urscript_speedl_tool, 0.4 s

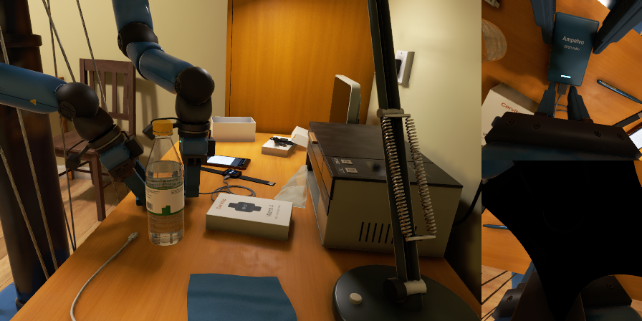R -186 318 674, 51 85 13, 25 0 -97, 61. L -96 319 696, -4 100 -2, -25 1 97, 26. Base. Camera 351, 1 34 94, 100 -4 0

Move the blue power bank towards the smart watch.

speedl(in_tool([-0.013, 0.001, 0.020, 0.00, 0.00, 0.00]), a=5) # right
rq_move(56) # right
speedl(in_tool([-0.001, 0.001, 0.007, 0.00, 0.00, 0.00]), a=5) # left
rq_move(185) # left
set_base([0.000, 0.000, 0.000])
